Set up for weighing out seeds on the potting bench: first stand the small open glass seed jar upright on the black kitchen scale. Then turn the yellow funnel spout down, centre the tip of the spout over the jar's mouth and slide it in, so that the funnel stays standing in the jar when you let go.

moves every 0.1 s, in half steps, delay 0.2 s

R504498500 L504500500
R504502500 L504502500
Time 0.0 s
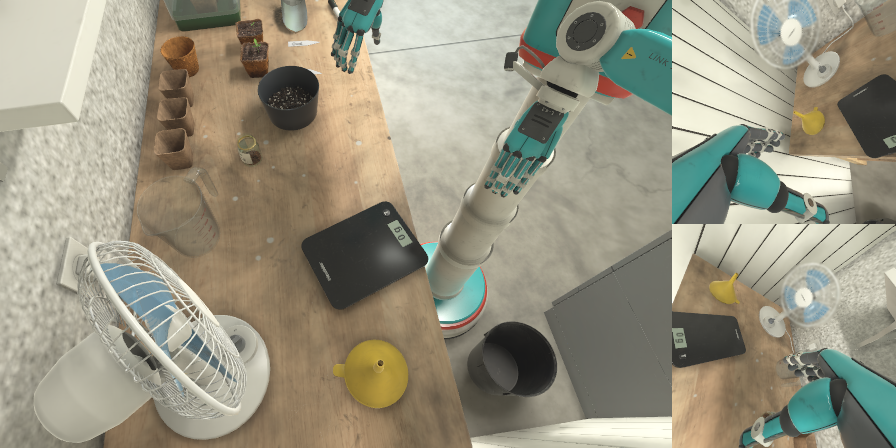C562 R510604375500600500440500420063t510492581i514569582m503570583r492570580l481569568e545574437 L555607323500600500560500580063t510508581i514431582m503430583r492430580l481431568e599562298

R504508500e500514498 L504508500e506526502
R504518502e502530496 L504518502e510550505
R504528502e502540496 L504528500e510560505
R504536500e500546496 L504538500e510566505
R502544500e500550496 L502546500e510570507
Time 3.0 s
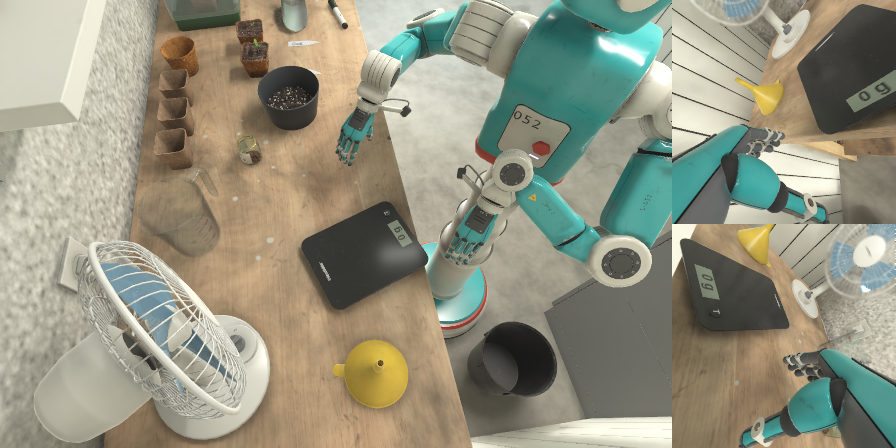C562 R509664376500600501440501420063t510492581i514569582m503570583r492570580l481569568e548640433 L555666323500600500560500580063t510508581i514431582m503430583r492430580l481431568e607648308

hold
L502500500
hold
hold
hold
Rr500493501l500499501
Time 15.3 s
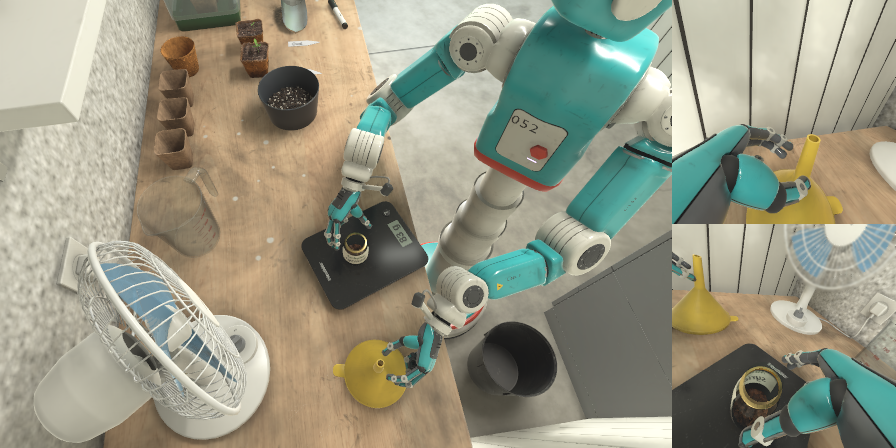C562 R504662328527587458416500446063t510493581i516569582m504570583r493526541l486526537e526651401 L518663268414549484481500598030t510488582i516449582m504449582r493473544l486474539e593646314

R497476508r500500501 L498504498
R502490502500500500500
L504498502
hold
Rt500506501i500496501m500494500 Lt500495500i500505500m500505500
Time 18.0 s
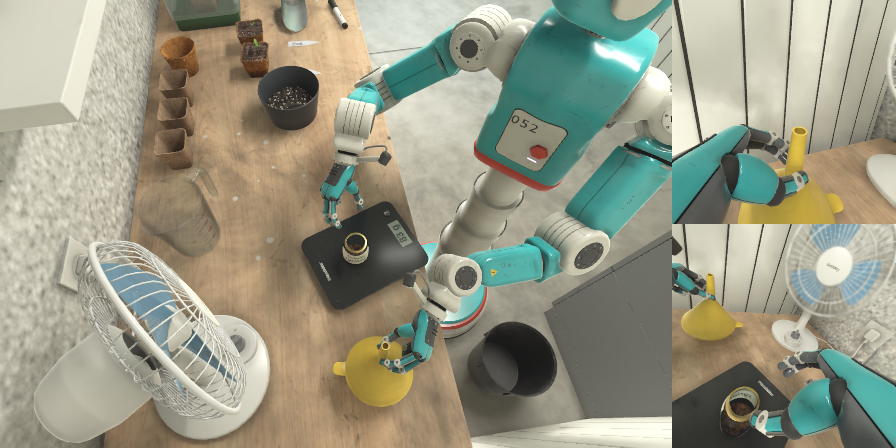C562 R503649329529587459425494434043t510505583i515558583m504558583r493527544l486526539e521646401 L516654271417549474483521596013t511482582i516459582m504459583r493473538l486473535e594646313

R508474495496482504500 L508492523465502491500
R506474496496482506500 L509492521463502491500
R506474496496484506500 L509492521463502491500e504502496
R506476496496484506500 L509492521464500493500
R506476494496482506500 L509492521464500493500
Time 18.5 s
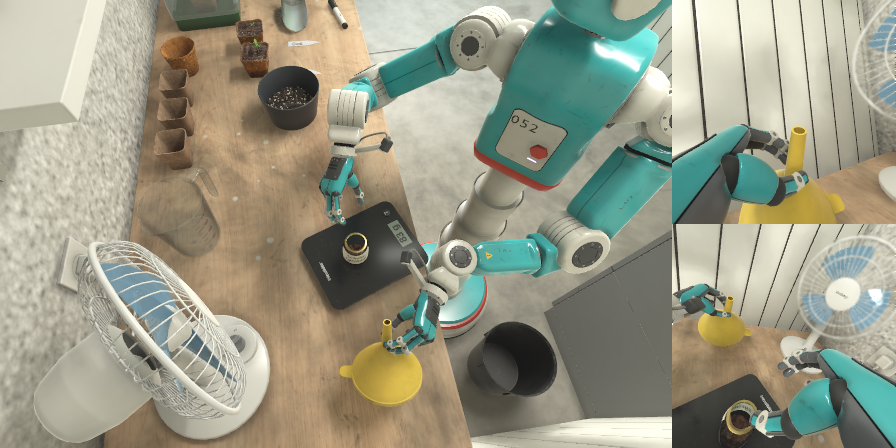C562 R504642328532587461439488422043t510505583i515558583m504558583r493527544l486526539e517642399 L518651277420543458487556582013t511482582i516459582m504459583r493473538l486473535e597649315

R506474494496482506500 L509494521465502491500
R508474497496482506500 L507494519463502491500
R508474497496482506500 L509494519463500491500
R506474496496482504500 L509494521465500491500
R506474496496484504500 L509494521465502491500
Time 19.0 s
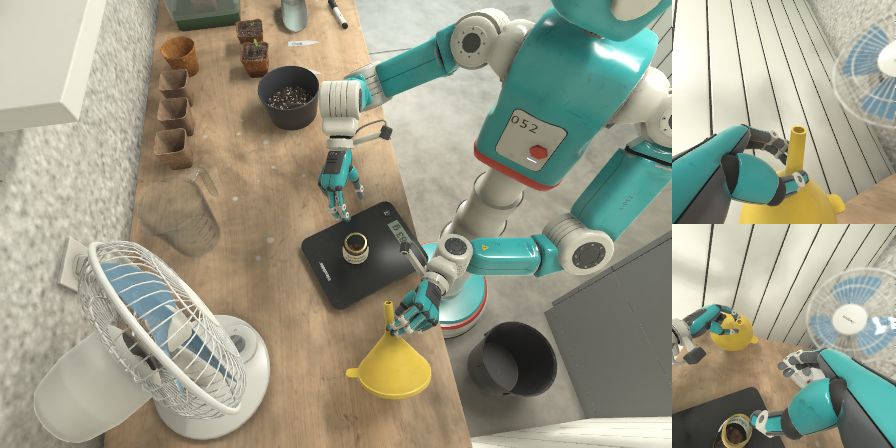C562 R505635326534587463453482414043t510505583i515558583m504558583r493527544l486526539e514639396 L519650282422531445492581558013t511482582i516459582m504459583r493473538l486473535e598650315

R508474497496484506500 L509494519464502493500
R508476495496482506500 L509494519464500493500t499489497r500499499l500500499
R508476495498482506500 L509494519463500491500
R506474496498482506500 L509496519463500491500
R506474496496482506500 L509496519464502493500
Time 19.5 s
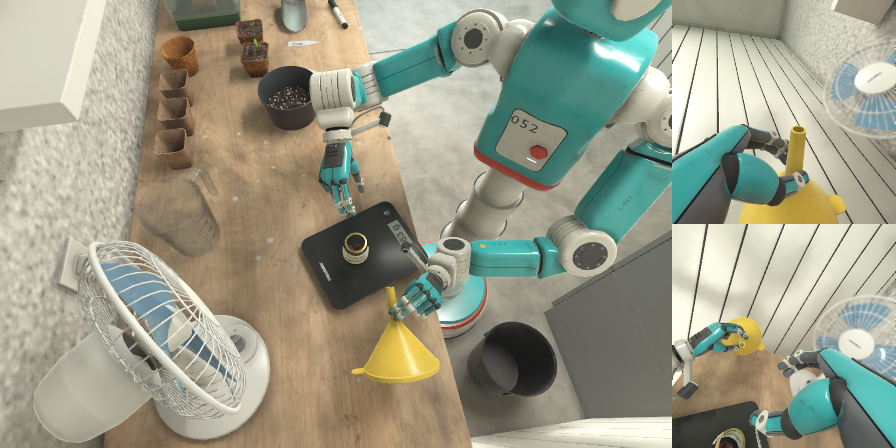C562 R506630325535587465467477409043t510505583i515558583m504558583r493527544l486526539e512637393 L521648286424519438498595531013t511482582i516459583m504459583r493473538l485473534e600650314

R508476495496482506500 L509496521464502493500
R508476495496484506500 L509496519463500491500
R508476495496484506500 L509494519463500491500
R508476495496482506500 L509494519465500491500
R508476495496482504500 L509496519464502493500
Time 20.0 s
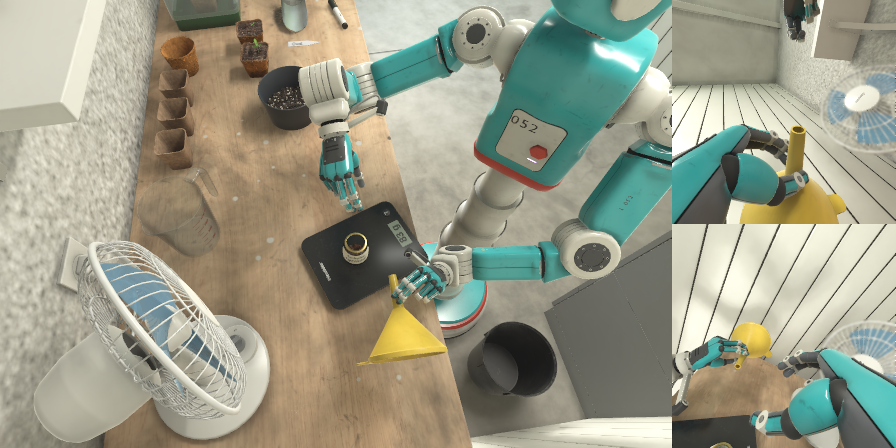C562 R507623324536588468483473405043t510505583i515558583m504558583r493527544l486526539e510633388 L522647291424502435505600497013t511482582i516459583m504459583r493473537l485473534e601650313

R508476495496482504500 L509496519462502493500
R508476495496482506500 L509496517462500493500
R511476493496484506500 L509496517465500491500
R511476493496484506500 L509496519465502491500t498489497i500503499r500499500
R511478493496482506500 L509496519464502493500
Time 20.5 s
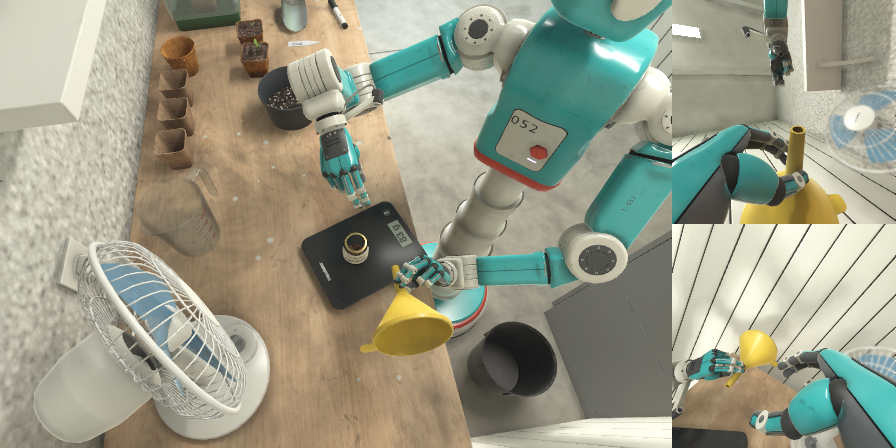C562 R508616322537588471502468405043t510505583i515558583m504558583r493527544l486526539e509628382 L524646296423483438512591461013t511482582i516459583m504459583r493473537l485473534e602648309

R511478493496482506500 L509498519462502493500
R511480491498482506500 L509496517462500493500
R511480489498482506500 L509496517464500493500
R513480489496484506500 L509496519465500491500
R515482487496484506500 L509496517463502491500
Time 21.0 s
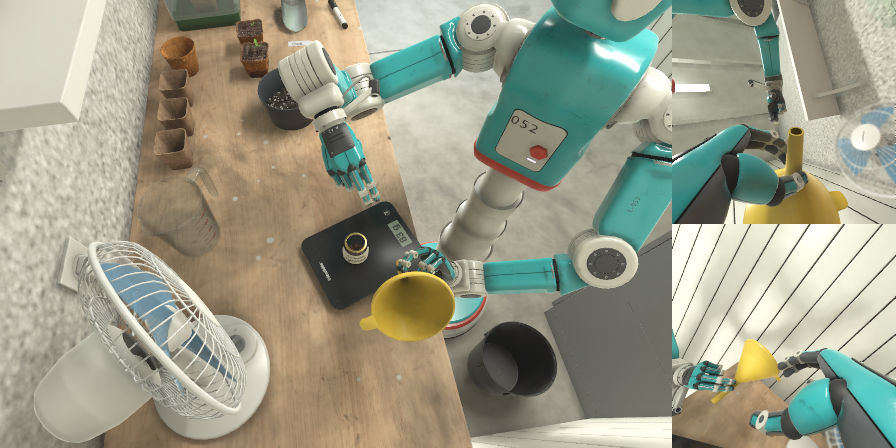C562 R510611319537589475519466408043t510505583i515558583m504558583r493527544l486526539e509623375 L525645301421468447517572432013t510482582i516459582m504459583r494472537l485473534e604646306

R515488483496484504500 L509496517462502493500
R518494479496484504500 L509496517464500493500
R518502479 L509496519464500493500
R517508483500496502500 L509496517466502494500
R513506491 L507498511478502494500
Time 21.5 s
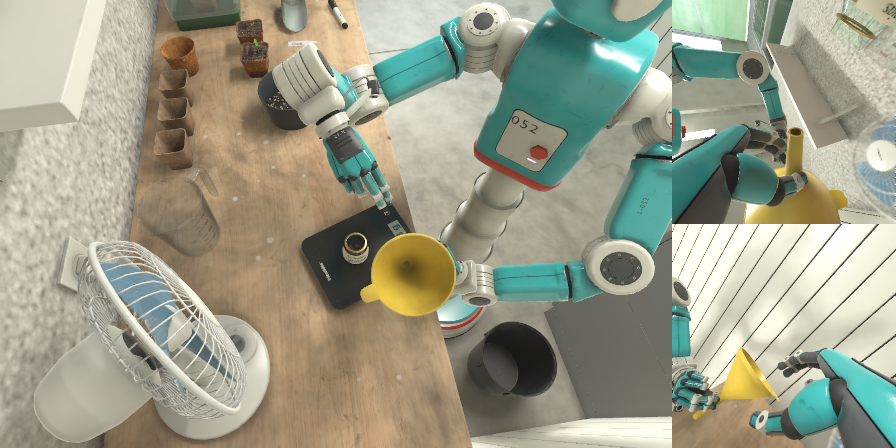C562 R513608315537590477533464413043t510505583i515558583m504558583r493527544l486526539e510620370 L526645305419459459520547414013t510482582i516459582m504459583r494472537l485473534e606643303

R506502498
hold
Lt501489497m499508497
hold
hold
